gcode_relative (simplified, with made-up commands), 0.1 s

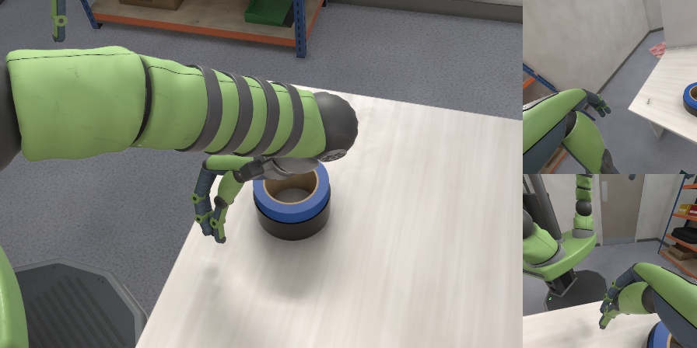R 460 -372 56, -50 -6 -86, -6 100 -3, 5, tips 15 30 146, 23 49 144, 6 50 144. L 512 -99 276, 0 0 -100, -100 0 0, 118, tips 15 27 141, 23 -110 144, 6 -110 144. Camera 308 -742 688, 33 50 -80, 75 -66 -10

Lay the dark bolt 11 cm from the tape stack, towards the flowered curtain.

T1 G91 G1 X0.3 Y-6.0 Z-0.5 A-0.1 B-1.9 C0.5 S0.0
